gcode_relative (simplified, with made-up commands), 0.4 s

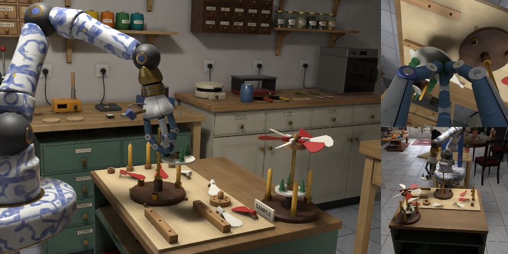R 451 -107 197, 17 -17 -97, 24 96 -13, 6, tips 0 -12 146, 8 4 146, -10 6 146. Base. Camera 0 -1167 519, 43 87 -22, 90 -44 4

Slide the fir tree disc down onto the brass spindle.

G91 G1 X-2.3 Y67.1 Z74.8 A1.6 B-0.6 C26.8 S0.0
M100 (index) 0.7 1.1 0.8
